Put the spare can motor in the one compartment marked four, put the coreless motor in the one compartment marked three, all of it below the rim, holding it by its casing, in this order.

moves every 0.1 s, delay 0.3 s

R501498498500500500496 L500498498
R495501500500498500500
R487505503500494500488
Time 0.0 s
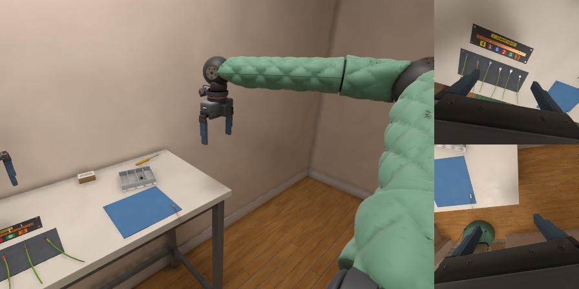C523 R500575437499600500566501575110e613519377 L353589377500600500566500575110e342548251

R477510506500489500500
R468514509500485500492
R464517511501484500500
R461518512501483500492
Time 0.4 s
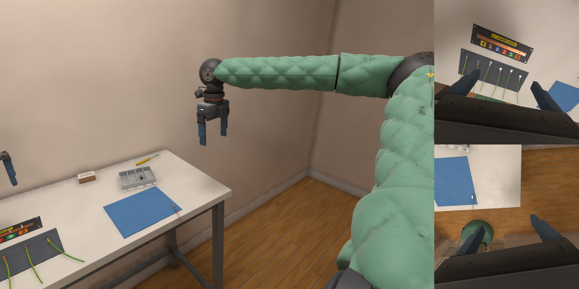C523 R496577439500600499561501579098e610517379 L353589377500600500566500575110e342548251

R462518511500483501500
R461518511500482501492
R462518512501482501500
R461517512501482501492
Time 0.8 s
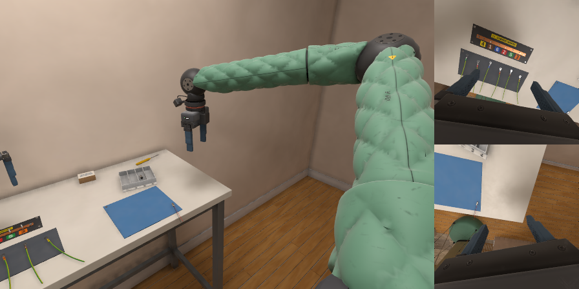C523 R481585444501600499540500591082e594508384 L354589377500600500566500575110e342548251

R462517511500483501500
R460518512500482500492
R461518512501482500500
R461518512501482501492
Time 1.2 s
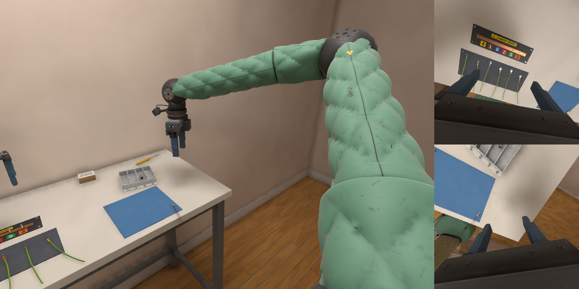C523 R464594450500600499515501599066e575505391 L354589377500600500566500575110e342548251

R462518512501483501500
R462517512501483501493
R462516512501483501500
R465516511500484500496
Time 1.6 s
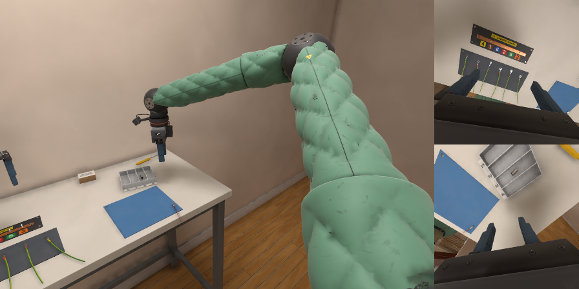C523 R447603456500600499488501599050e556507396 L354589377500600500566500575110e342548251

R471513509500486500500
R478508506501490501500
R487504503501494501500
hold
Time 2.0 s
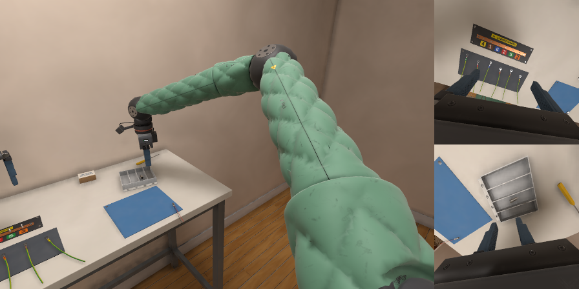C523 R431611461501600499464501593039e537513399 L354589377500600500566500575110e343548251

R500497500
hold
hold
hold
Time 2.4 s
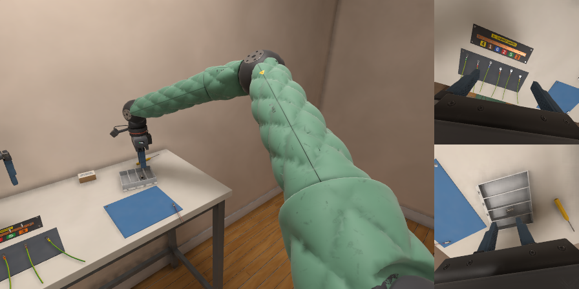C523 R426614463500600500457500590039e531516400 L354589376500600500566500575110e343548250

R500497498
R501496498
hold
R501496498
hold
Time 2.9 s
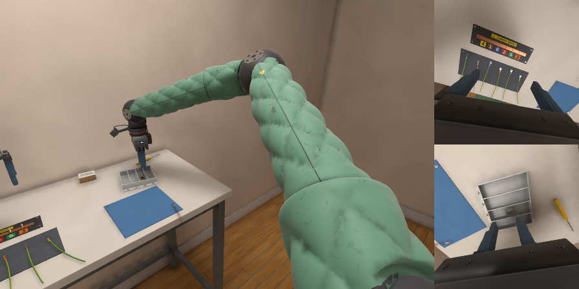C523 R426613463500600500457500590039e531516400 L354589377500600500566500575110e343548250

hold
R497508500500497500500
R494518502500495500500
R492522503500495500500
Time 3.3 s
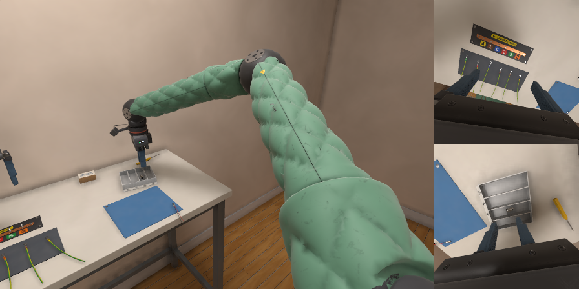C523 R426613463500600500457500590039e531516400 L354589377500600500566500575110e343548251

R493519502501495500500
R496517500
R499514499
R501513498500500500500e481511501
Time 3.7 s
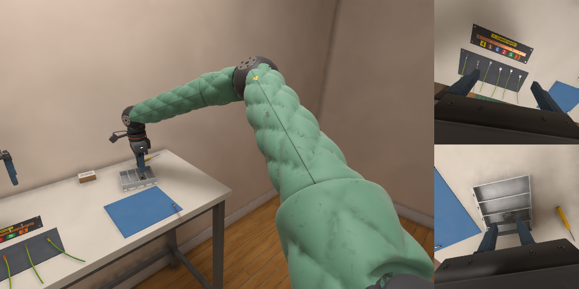C523 R424620464500600500451500587039e527520401 L354589377500600500566500575110e343548251

R501512498e479508500
R500506499e482509500
hold
R501498499
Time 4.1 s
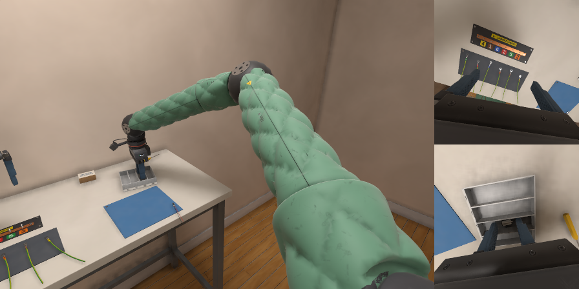C523 R423628464500600500450500586039e524523402 L354589376500600500566500575110e343548250

R501497498500500500483
hold
hold
R500498499
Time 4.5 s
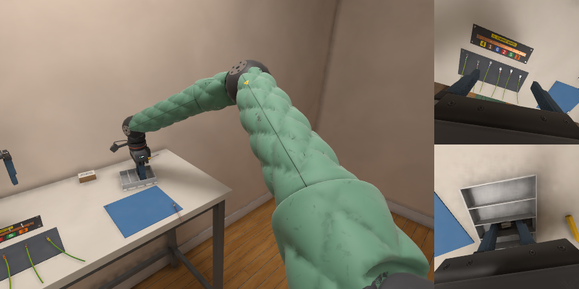C523 R423629464500600500450500586039e523522401 L354588377500600500566500575110e343548250

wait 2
R500488498
R501478499
R506477502500501500500
R512482505500503500500
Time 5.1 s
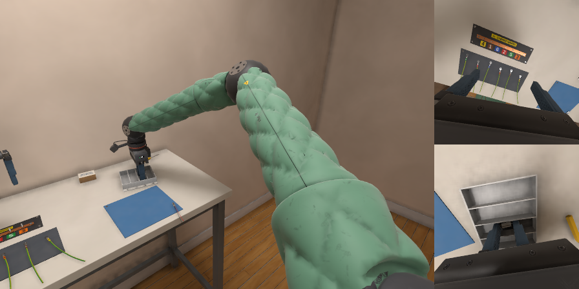C523 R423629464500600500449500586027e523522401 L354588377500600500566500575110e343548251

R516491507500504500500
R517498507501504500500
R511500504
R504498501500501499500
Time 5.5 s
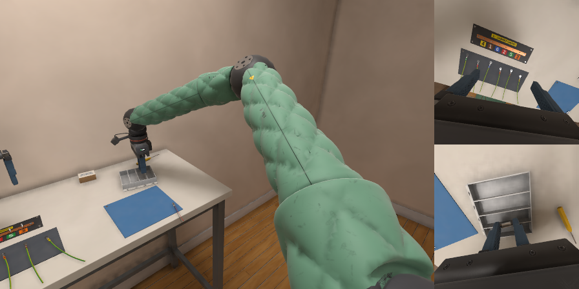C523 R425621466500600500451500587027e526519401 L354588377500600500566500575110e343548251

hold
hold
R501501498
R501505499500501501500
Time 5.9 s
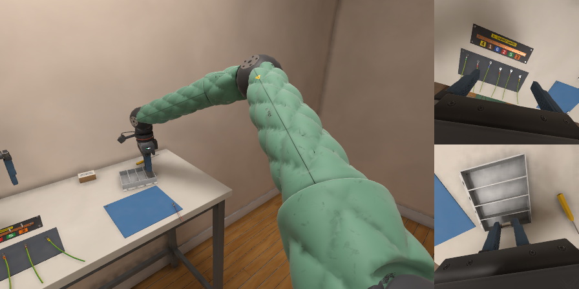C523 R430621468500600500455500589027e529519401 L354588376500600500566500575110e343548250

R501509499
R500511499
R500511498
R500510498501500500510
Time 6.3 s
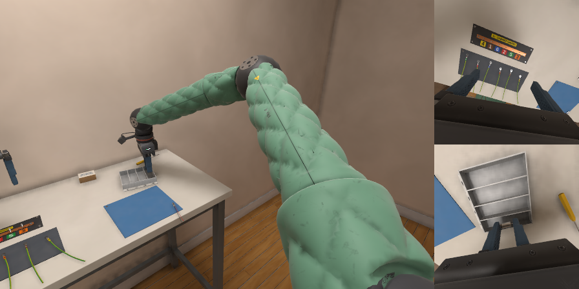C523 R430623468500600500455500589027e529520401 L354588377500600500566500575110e343548251

R500505498501500500509
hold
hold
hold
